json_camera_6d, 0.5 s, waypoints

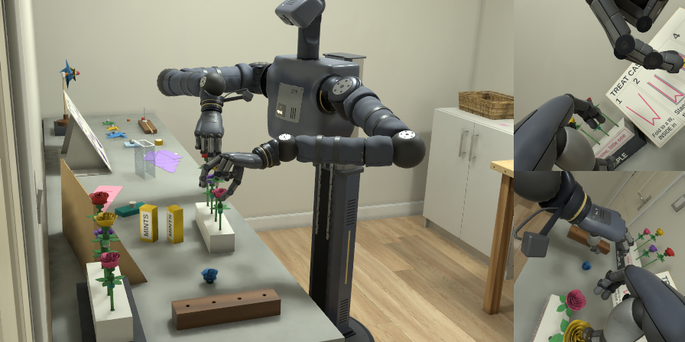R -116 -29 1744, -2 96 30, 0 30 -96, 49, tips 15 15 124, 24 79 125, 6 79 126, -10 40 66, -21 39 59. L -108 47 1587, -51 84 -18, 76 54 38, 50, tips 15 -15 124, 24 -79 126, 6 -79 125, -10 -40 66, -22 -39 59. Base. Camera 732, 2 -96 -29
{"right": {"position": [-0.116, -0.029, 1.744], "rotation": [1.000, 0.023, 0.003, -0.004, 0.295, -0.955], "gripper": 0.049, "thumb": [0.015, 0.015, 0.124], "index": [0.024, 0.079, 0.125], "middle": [0.006, 0.079, 0.126], "ring": [-0.010, 0.040, 0.066], "little": [-0.021, 0.039, 0.059]}, "left": {"position": [-0.108, 0.047, 1.587], "rotation": [-0.412, -0.060, 0.909, 0.756, 0.536, 0.377], "gripper": 0.050, "thumb": [0.015, -0.015, 0.124], "index": [0.024, -0.079, 0.126], "middle": [0.006, -0.079, 0.125], "ring": [-0.010, -0.040, 0.066], "little": [-0.022, -0.039, 0.059]}, "base": [0.000, 0.000, 0.000]}

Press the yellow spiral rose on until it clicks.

{"right": {"position": [-0.118, -0.027, 1.743], "rotation": [1.000, 0.024, 0.003, -0.004, 0.288, -0.958], "gripper": 0.049, "thumb": [0.014, 0.015, 0.124], "index": [0.023, 0.079, 0.126], "middle": [0.006, 0.079, 0.126], "ring": [-0.010, 0.040, 0.065], "little": [-0.021, 0.039, 0.059]}, "left": {"position": [-0.109, 0.047, 1.587], "rotation": [-0.411, -0.060, 0.909, 0.756, 0.534, 0.377], "gripper": 0.050, "thumb": [0.015, -0.014, 0.124], "index": [0.024, -0.079, 0.126], "middle": [0.006, -0.078, 0.125], "ring": [-0.011, -0.040, 0.066], "little": [-0.021, -0.039, 0.059]}, "base": [0.000, 0.000, 0.000]}
